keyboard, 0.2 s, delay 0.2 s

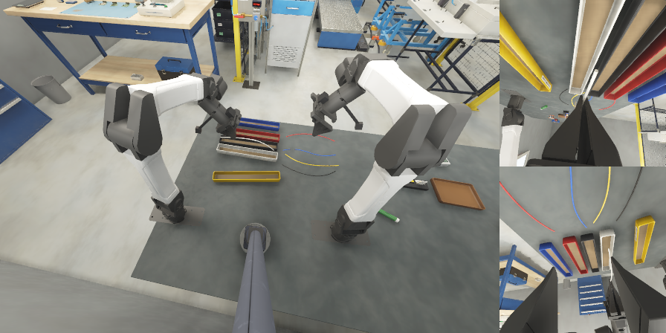R 256 469 475, -52 84 12, -19 2 -98, 73. L -69 527 477, 62 77 -11, 19 -2 98, 3. Camera 1431, 0 85 53, 100 0 0

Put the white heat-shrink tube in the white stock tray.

L> a3 f6 s3 k1 x1
